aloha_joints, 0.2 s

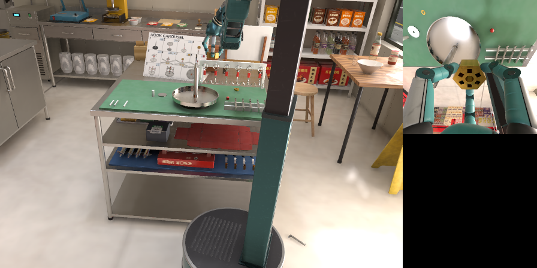R joints 71 39 80 34 -99 139, 301 -449 1088, -1 15 -99, -96 27 5, 49, tips 0 -33 152, 28 16 152, -30 17 152. Torso joints 835. Base. Camera -189 1199 1558, 27 -83 -49, -94 -33 4
[1.248, 0.679, 1.388, 0.600, -1.727, 2.422, 0.33, 0.000, -0.033, 0.152, 0.028, 0.016, 0.152, -0.030, 0.017, 0.152, 0.835, 0.000, 0.000, 0.000]

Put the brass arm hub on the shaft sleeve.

[1.162, 0.695, 1.487, 0.713, -1.871, 2.312, 0.23, 0.000, -0.006, 0.140, -0.003, 0.000, 0.136, 0.004, 0.001, 0.135, 0.835, 0.000, 0.000, 0.000]
